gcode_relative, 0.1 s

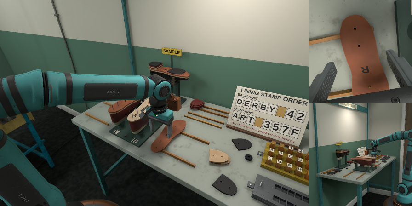R 446 -269 81, 0 0 -100, 24 97 0, 80. Camera -123 -499 611, 78 34 -52, 36 -93 -7

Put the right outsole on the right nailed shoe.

G91 G1 X-0.1 Y-0.1 Z-0.8
